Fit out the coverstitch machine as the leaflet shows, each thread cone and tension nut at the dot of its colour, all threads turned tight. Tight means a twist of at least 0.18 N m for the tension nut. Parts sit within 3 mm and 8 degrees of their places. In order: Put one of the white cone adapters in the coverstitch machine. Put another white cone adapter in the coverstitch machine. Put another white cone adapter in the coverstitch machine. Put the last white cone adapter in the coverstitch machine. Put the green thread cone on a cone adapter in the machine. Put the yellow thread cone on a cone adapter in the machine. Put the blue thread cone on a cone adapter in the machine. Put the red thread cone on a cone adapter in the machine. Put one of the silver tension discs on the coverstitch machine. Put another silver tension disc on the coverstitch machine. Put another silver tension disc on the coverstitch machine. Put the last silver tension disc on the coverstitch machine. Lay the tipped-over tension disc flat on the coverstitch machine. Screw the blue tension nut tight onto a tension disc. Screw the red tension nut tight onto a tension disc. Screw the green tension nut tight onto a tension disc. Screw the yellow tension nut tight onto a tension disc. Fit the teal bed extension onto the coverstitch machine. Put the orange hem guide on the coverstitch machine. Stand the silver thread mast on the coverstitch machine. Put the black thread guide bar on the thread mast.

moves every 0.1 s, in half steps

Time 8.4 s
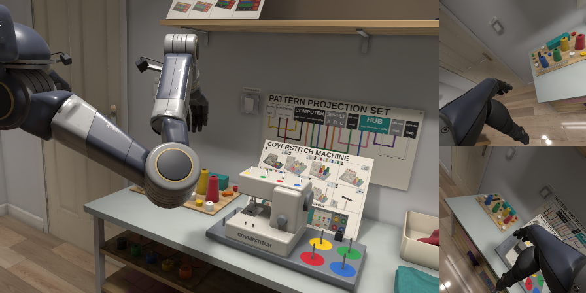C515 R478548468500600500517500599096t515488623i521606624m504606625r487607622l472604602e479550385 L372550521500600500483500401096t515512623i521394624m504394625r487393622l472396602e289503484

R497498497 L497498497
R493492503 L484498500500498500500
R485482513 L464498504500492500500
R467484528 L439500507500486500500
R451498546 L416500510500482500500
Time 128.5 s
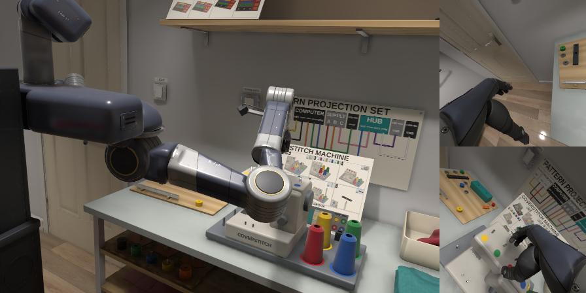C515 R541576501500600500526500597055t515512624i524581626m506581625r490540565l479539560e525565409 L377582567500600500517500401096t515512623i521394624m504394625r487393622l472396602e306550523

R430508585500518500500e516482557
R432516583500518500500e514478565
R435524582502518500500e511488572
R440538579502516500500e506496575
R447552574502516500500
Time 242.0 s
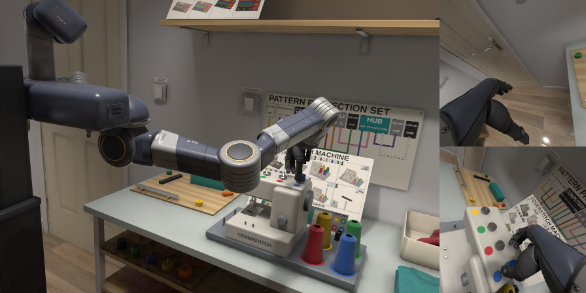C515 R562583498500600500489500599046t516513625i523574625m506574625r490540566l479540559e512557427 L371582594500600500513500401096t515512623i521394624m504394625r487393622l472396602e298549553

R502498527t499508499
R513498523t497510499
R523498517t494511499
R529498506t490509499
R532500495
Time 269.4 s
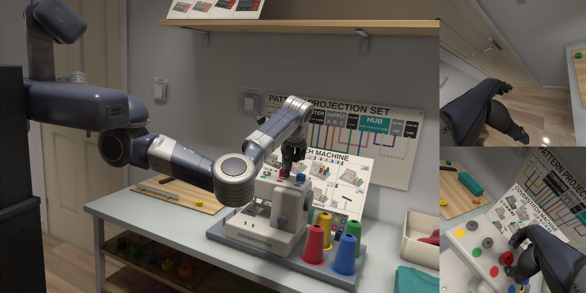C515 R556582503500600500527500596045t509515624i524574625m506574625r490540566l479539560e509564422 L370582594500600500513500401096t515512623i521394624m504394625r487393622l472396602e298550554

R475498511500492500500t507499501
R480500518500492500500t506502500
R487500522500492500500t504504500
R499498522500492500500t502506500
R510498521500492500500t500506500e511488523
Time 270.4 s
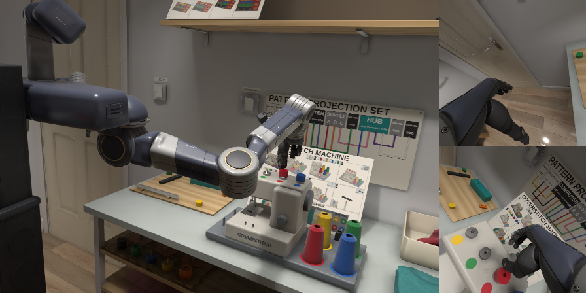C515 R557582510500600500511500599032t520528623i524574625m506574625r490540566l479539560e512562430 L370583595500600500513500401096t515512623i521394624m504394625r487393622l472396602e298550554

R512502466500490500500t491493501
R500502463500492500500t493488501
R487502468500492500500t498485502
R476500478500492500500t502486501
R470500487500492500500t505490501
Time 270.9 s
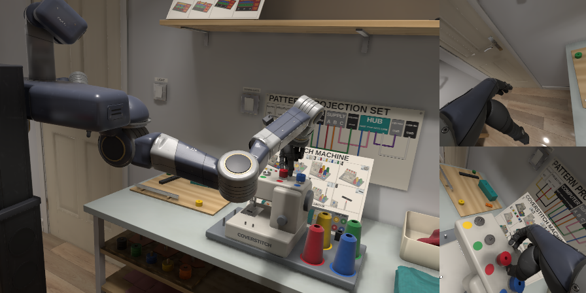C515 R556582503500600500503500600042t508518624i524574625m506574625r490540566l479539560e511563427 L370582594500600500513500401096t515512623i521394624m504394625r487393622l472396602e298550554

R470498497500492500500t506495501
R474498507500492500500t505499501e499496496
R479498514500492500500t504502500e502494502
R484498519500492500500t503505500
R491498523500492500500t502507500
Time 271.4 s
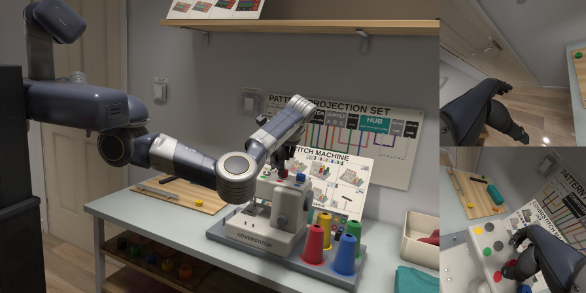C515 R550582506500600500495500600048t516511625i524574625m506574625r490540566l479539560e510564426 L370582594500600500513500401096t515512623i521394624m504394625r487393622l472396602e298550554

R501500523500492500500t501508500
R512500521500492500500t499510499
R521498515500492500500t496510499
R526498504500492498500t493508499
R528500492500492498500t490504499
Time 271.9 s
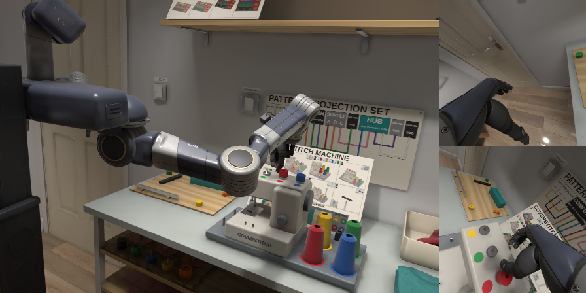C515 R553582511500600500488500599035t522524624i524574625m506574625r490540566l479539560e513562433 L370582595500600500513500401096t515512623i521394624m504394625r487393622l472396602e298550554

R525502479500492500500t490499500
R517502471500490500500t491494501
R505502466500490500500t494490502
R495502466500492500500t498487502
R484502472500492500500t502487502
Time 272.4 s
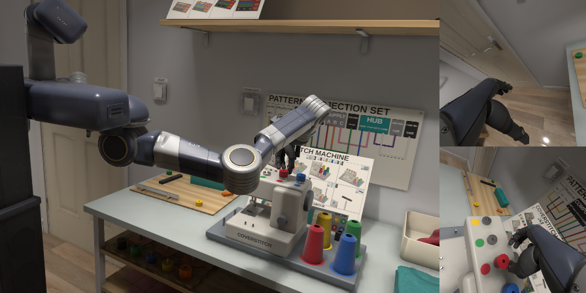C515 R556582506500600500480500598032t508527623i524574625m506574625r490540566l479539560e513561433 L370582595500600500513500401096t515512623i521394624m504394625r487393622l472396602e298550554

R476500478500492500500t506489501
R482498488t509493501
Rt509497501
R496498499t507500500
Rt505503500
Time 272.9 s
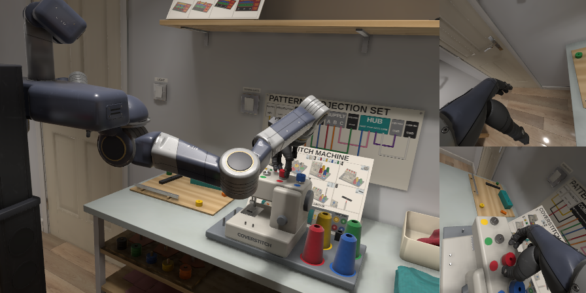C515 R553582503500600500476500597047t516513625i524574625m506574625r490540566l479539560e512563431 L370582594500600500513500401096t515512623i521394624m504394625r487393622l472396602e298550554

R496498499t502505500
R488498499t500506500e497500493
R477498501t499506500e496502489
R475498509t499507499e497502493
R477498520t499507499
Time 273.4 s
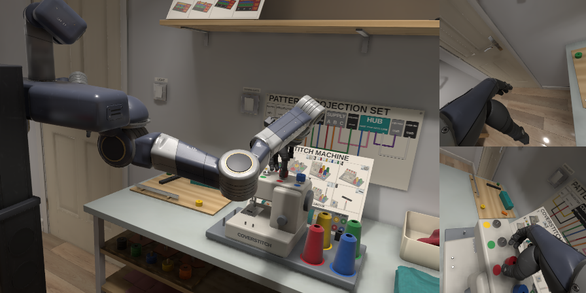C515 R550583503500600500476500597044t516515625i524574625m506574625r490540566l479539560e512563429 L370582594500600500513500401096t515512623i521394624m504394625r487393622l472396602e298550554

R489498524t499507499
R500498529t499508499
R511498525t497508499
R521498517
R527500506t493503499
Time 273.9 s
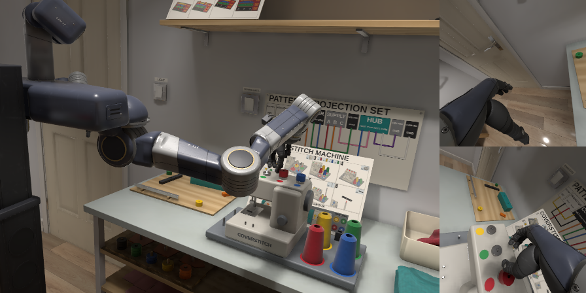C515 R550582510500600500476500597035t520525624i524574625m506574625r490540566l479539560e513562434 L370582595500600500513500401096t515512623i521394624m504394625r487393622l472396602e298550554

R530502494t493499500
R526502483t493495501
R520502474t494492501
R509500467t497488502
R498500465t500486502
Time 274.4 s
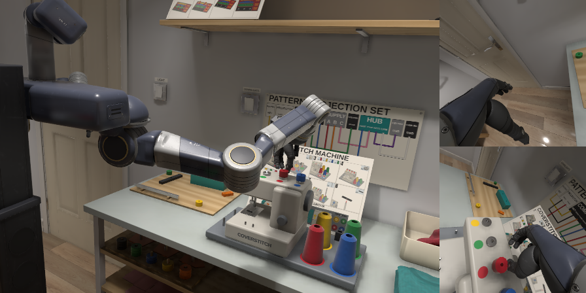C515 R556582507500600500476500597032t509528623i524574625m506574625r490540566l479539560e514561435 L370582595500600500513500401096t515512623i521394624m504394625r487393622l472396602e298550554

R486500470t504487502
R476500478t507490501
R472498490t509495501e493502478
R471498500t508499501e495500485
R475498509t506502500
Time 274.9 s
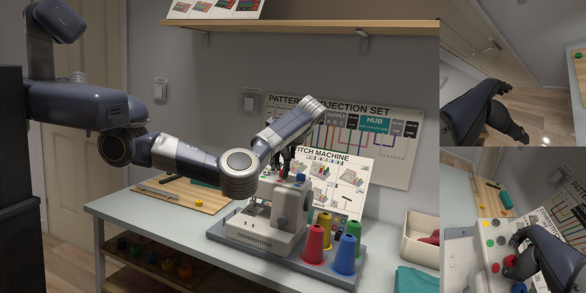C515 R551582503500600500476500597047t515512625i524574625m506574625r490540566l479539560e512562429 L370582594500600500513500401096t515512623i521394624m504394625r487393622l472396602e298550554

R482500516t503504500
R491500523t499505499
R499498524t497506499
R501498515t496507499
Rt495507499
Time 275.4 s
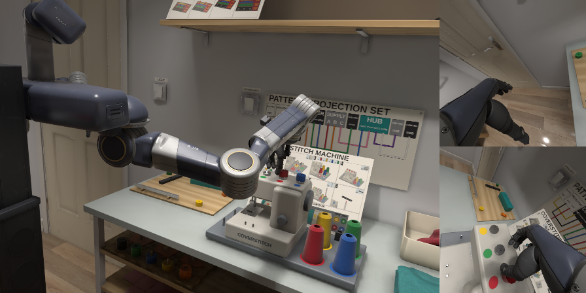C515 R548583508500600500476500597044t519516624i524574625m506574625r490540566l479539560e512563432 L370582594500600500513500401096t515512623i521394624m504394625r487393622l472396602e298550554

Rt494506500
Rt493506500
Rt492505500
hold
Rt492501499
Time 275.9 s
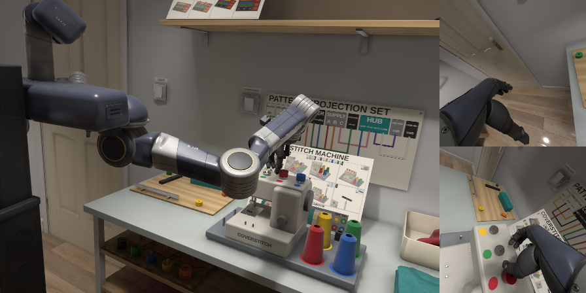C515 R548583508500600500476500597036t517523624i524574625m506574625r490540566l479539560e512563432 L370582595500600500513500401096t515512623i521394624m504394625r487393622l472396602e298550554

hold
R504500499t493497499
R508500502t494496500
R512500503t494494500
R514500503t494493500
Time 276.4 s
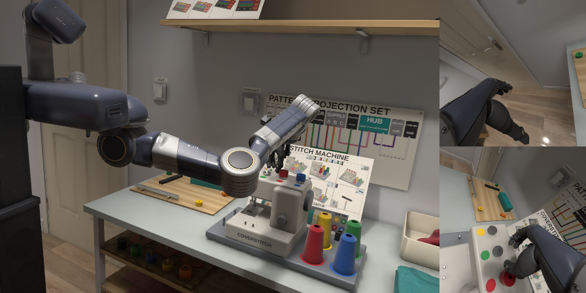C515 R549583509500600500476500597035t515525624i524574625m506574625r490540566l479539560e513563433 L370582595500600500513500401096t515512623i521394624m504394625r487393622l472396602e298550554

R514500501t494492500
R515500497t494491500
R516502493t495490501
R516502491t496489501
R515502489t497488501
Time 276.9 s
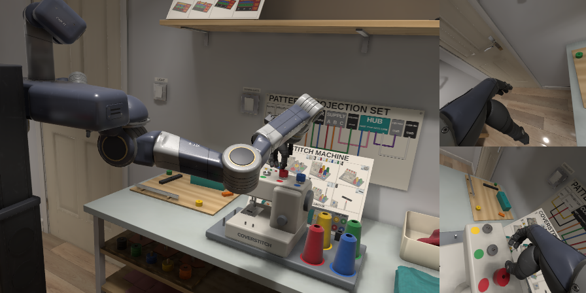C515 R552582511500600500476500597035t511524623i524574625m506574625r490540566l479539560e514561436 L370582595500600500513500401096t515512623i521394624m504394625r487393622l472396602e298550554

R515502487t499487501
R514502485t501487501
R510502484t503487501
R506502481t505487501
R504500480t506489501
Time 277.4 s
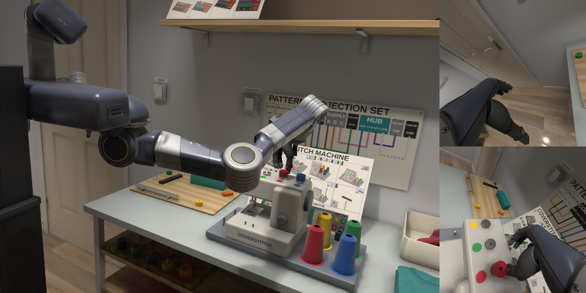C515 R555583509500600500475500597040t509519624i524574625m506574625r490540566l479539560e514561436 L370582595500600500513500401096t515512623i521394624m504394625r487393622l472396602e298550554

R504500482t507490501
R502500482t508490501
R498500479t509490501
R497500477t510491501
R494498480
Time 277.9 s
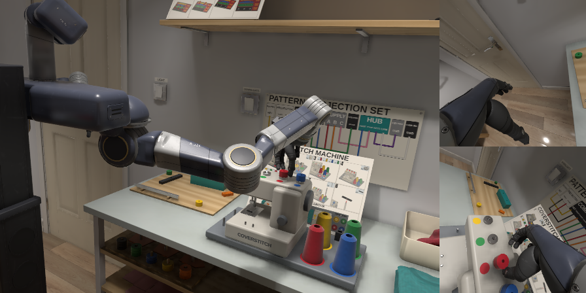C515 R556583506500600500476500597049t514511625i524574625m506574625r490540566l479539560e514561435 L370582594500600500513500401096t515512623i521394624m504394625r487393622l472396602e298550554

R491498486t507501500
R490498492t503504500
R491498494t498508499
R490498492t496509499
R488498491t496510499
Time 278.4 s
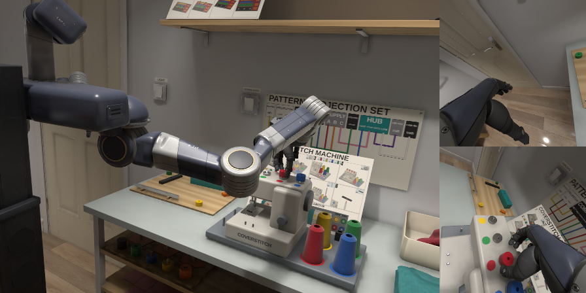C515 R554583503500600500476500597046t517513625i524574625m506574625r490540566l479539560e513562432 L370582595500600500513500401096t515512623i521394624m504394625r487393622l472396602e298550554

R487498495t497509499e496498489
R486498499t499509499
R483496502
R483498502t503509500
R483498504t505510500
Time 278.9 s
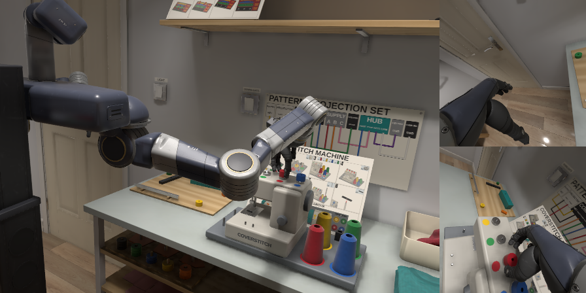C515 R552583502500600500476500597044t510516624i524574625m506574625r490540566l479539560e512563429 L370582594500600500513500401096t515512623i521394624m504394625r487393622l472396602e298550554

R482496508t507511500
R483496511t508512499
R485496513t507513499
R489498514t504513498
R492498510
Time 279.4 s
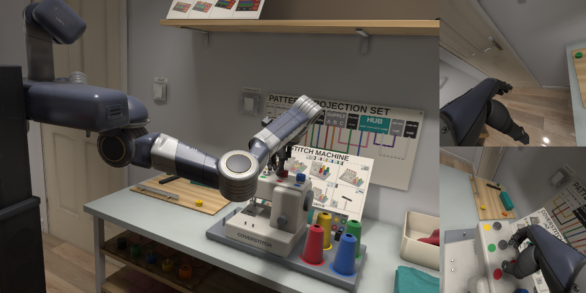C515 R549583505500600500476500597036t519524624i524574625m506574625r490540566l479539560e512564429 L370582594500600500513500401096t515512623i521394624m504394625r487393622l472396602e298550554

Rt499505499
Rt498499500
Rt496494501
Rt496492501
Rt496492501
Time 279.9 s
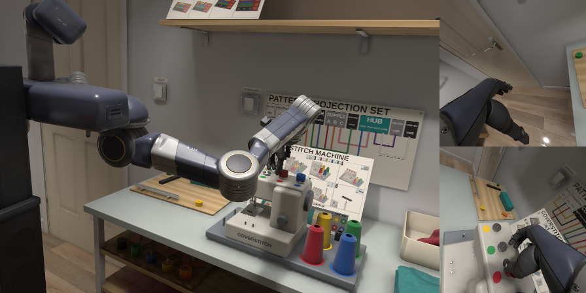C515 R548583505500600500476500597035t517525624i524574625m506574625r490540566l479539560e512564430 L370582594500600500513500401096t515512623i521394624m504394625r487393622l472396602e298550554

Rt496493500
R495500495t496493500
R488500491t495494500
R496498481t496495500
R513498470t500500501
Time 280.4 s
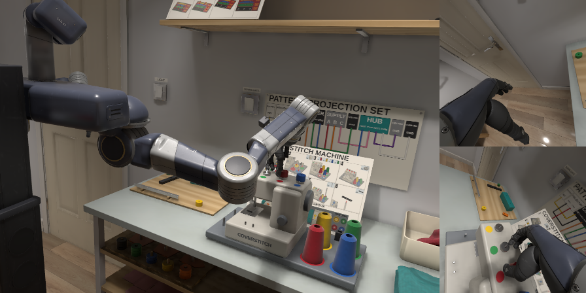C515 R547583503500600500476500597043t513517624i524574625m506574625r490540566l479539560e511565428 L370582594500600500513500401096t515512623i521394624m504394625r487393622l472396602e298550554

R528498474t502502500
R536498483t502503500
R528498492
Rt501501500
hold
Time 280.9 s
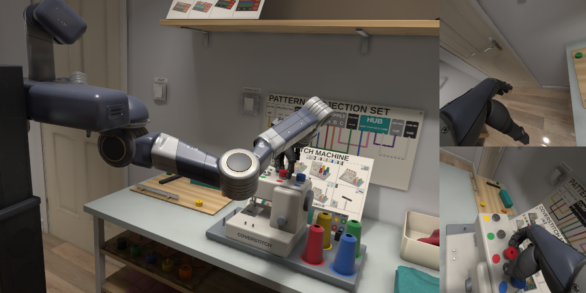C515 R555583499500600500476500597041t514519624i524574625m506574625r490540566l479539560e512563430 L370582595500600500513500401096t515512623i521394624m504394625r487393622l472396602e298550554

Rt501501500i500499500m500499500
Rt500510500i500491500m500491500
Rt500512500i500489500m500489500
Rt500511500i500488500m500489500
Rt500499500i499500500m500501500
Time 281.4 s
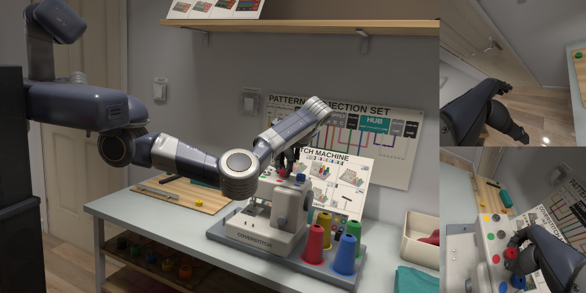C515 R555583499500600500476500597024t515528624i524566625m506566625r490540566l479539560e512563430 L370582594500600500513500401096t515512623i521394624m504394625r487393622l472396602e298550554

Rt501507497i499498498m500498498r500500499l500500499
Rt502518493i498494497m500494496r500500497l500500497
Rt503526490i498488496m499489495l501500497
Rt502523492r500500497
Rt502523492i498486496m500488496r500500497l501501497
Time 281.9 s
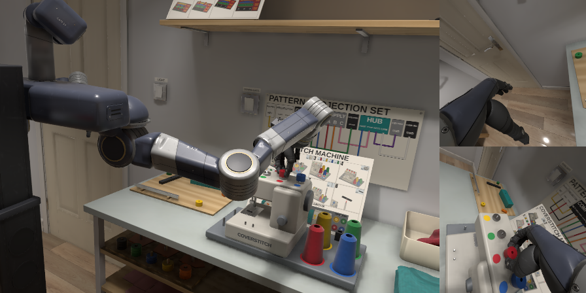C515 R555583499500600500476500597021t515530623i523566625m505566624r490540563l479539557e512563429 L370582594500600500513500401096t515512623i521394624m504394625r487393622l472396602e298550554

hold
Rm500488496r500500497
Rt503524491r500500497l500500498
hold
R498498500500502500500r500501498l500500498
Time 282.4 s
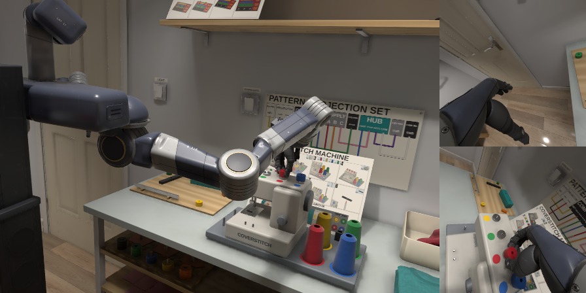C515 R554583499500600500476500597021t515530623i523565625m506565624r491540559l479540554e512563429 L370582594500600500513500401096t515512623i521394624m504394625r487393622l472396602e298550554

R498498500500532500500e490502473
R498498498500574500500
R498498498500598500500r499501499l500501499
R500498498500604500500e474494449
R500498498500604498500e486494472
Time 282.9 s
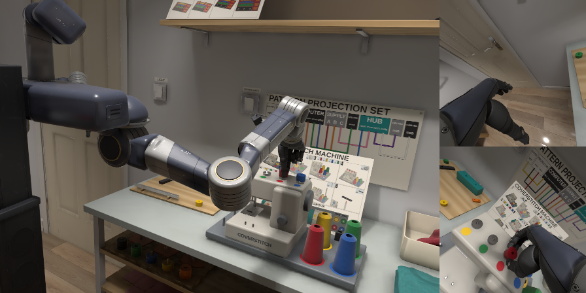C515 R554583500499600499541501591020t511530623i524564625m506566625r490541557l479541552e506564418 L370582594500600500513500401096t515512623i521394624m504394625r487393622l472396602e298550554

R503498497500602498500t508525492i498489497m499487495r500501499l500501499
R505498497500574498500t511524492
R503496497500532498500t514524492r500501499
R501496496
Rt516525491r500501499
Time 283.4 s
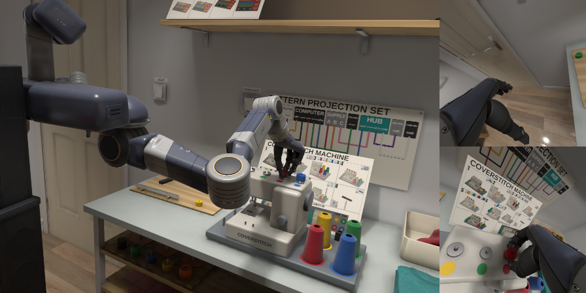C515 R554583500501600500581499559019t507530623i525563625m505564625r490542556l478542551e506562416 L370582595500600500513500401096t515512623i521394624m504394625r487393622l472396602e298550554

Rt515523492m500490495
Rt507511498i499495499m500495498
R501496496t499500500i500501500m500501500r500499500
Rt499498500i500502500m500502500
R498496498t500497500i500503500m500503500
R498496498500500502500t500496500i500503500m500504500
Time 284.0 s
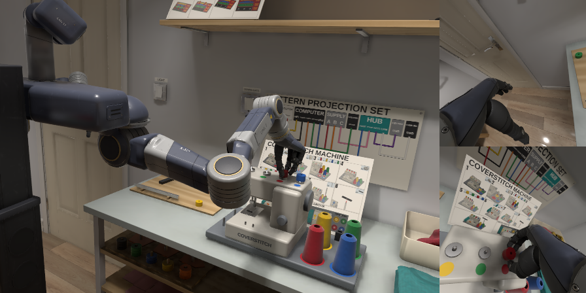C515 R555582499501600500581499559024t506528623i525566625m506566625r490542556l478542551e506562416 L370582595500600500513500401096t515512623i521394624m504394625r487393622l472396602e298550554

Rt503491500i499508500m500508500r500500503l500499501
Rt506493501r500499504l500498505
Rt507495501r500499507l500499504
Rm501502501l501498504
R495492503t503499500l501499504
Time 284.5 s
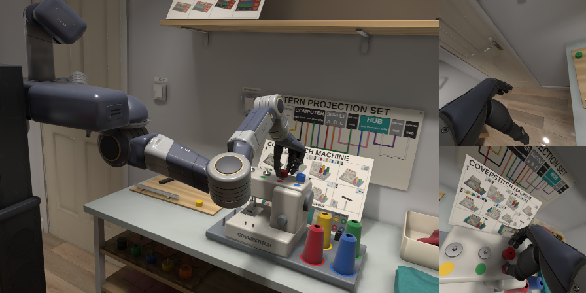C515 R555582499500600500581500559040t513519624i524574625m506574625r490541563l479539556e506562417 L370582594500600500513500401096t515512623i521394624m504394625r487393622l472396602e298550554

R492482508r500500502l501499504
R486480517t501500500r500500502
R482484527r500500502
R472490543r500500502
R462494561l500500501
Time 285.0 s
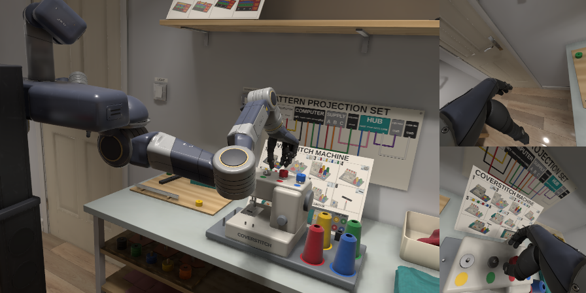C515 R549578508500600500581500559040t514519624i524574625m507575626r490540566l479539559e509559422 L370582594500600500513500401096t515512623i521394624m504394625r487393622l472396602e298550554

R455498574
R452502577e522480558
R452506579
R452510579
R453512576
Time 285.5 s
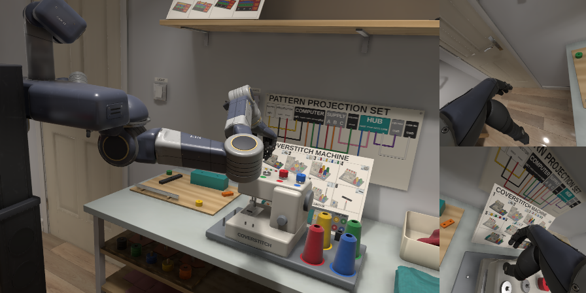C515 R538580528500600500581500559040t515519624i524574625m507575626r490541566l479539560e515555438 L370582595500600500513500401096t515512623i521394624m504394625r487393622l472396602e298550554

R456510570
R463508557e505488559
R472504541
R483500521
R492498507
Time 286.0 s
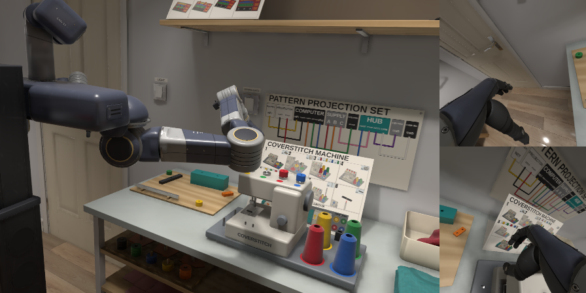C515 R529582543500600500581500559040t515519624i524574625m507575626r490541566l479539560e516554451 L370582595500600500513500401096t515512623i521394624m504394625r487393622l472396602e298550554

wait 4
R500500498
hold
hold
hold
R498498498 B500502500
